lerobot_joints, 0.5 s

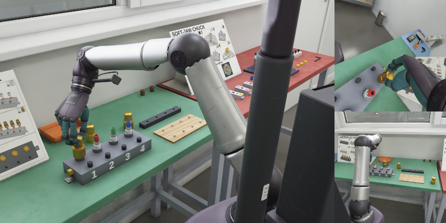R joints -24 37 0 66 36 87 -109, 488 304 111, 0 0 -100, -61 79 0, 21, tips 16 29 124, 24 64 125, 6 66 125, -10 43 56, -22 41 51. Torso joints 468. Base. Camera -397 541 644, 77 -47 -44, -51 -86 2
{"j1.pos": -23.6, "j2.pos": 37.5, "j3.pos": 0.0, "j4.pos": 66.0, "j5.pos": 35.8, "j6.pos": 87.3, "j7.pos": -109.2, "grip.pos": 22, "thumb_x.pos": 15.9, "thumb_y.pos": 28.9, "thumb_z.pos": 124.3, "index_x.pos": 24.2, "index_y.pos": 64.4, "index_z.pos": 125.2, "middle_x.pos": 6.1, "middle_y.pos": 65.8, "middle_z.pos": 124.9, "ring_x.pos": -9.7, "ring_y.pos": 43.4, "ring_z.pos": 55.7, "little_x.pos": -22.0, "little_y.pos": 41.4, "little_z.pos": 51.1, "t1.pos": 468.4, "forward.pos": 0.0, "left.pos": 0.0, "turn_left.pos": 0.0}

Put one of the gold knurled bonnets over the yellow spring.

{"j1.pos": -29.6, "j2.pos": 24.2, "j3.pos": -7.8, "j4.pos": 87.5, "j5.pos": 43.1, "j6.pos": 56.6, "j7.pos": -81.5, "grip.pos": 7, "thumb_x.pos": 18.3, "thumb_y.pos": 45.9, "thumb_z.pos": 119.3, "index_x.pos": 22.5, "index_y.pos": 55.3, "index_z.pos": 122.4, "middle_x.pos": 6.0, "middle_y.pos": 57.9, "middle_z.pos": 122.0, "ring_x.pos": -9.8, "ring_y.pos": 43.7, "ring_z.pos": 55.5, "little_x.pos": -21.6, "little_y.pos": 41.4, "little_z.pos": 51.1, "t1.pos": 468.6, "forward.pos": 0.0, "left.pos": -0.1, "turn_left.pos": 0.0}
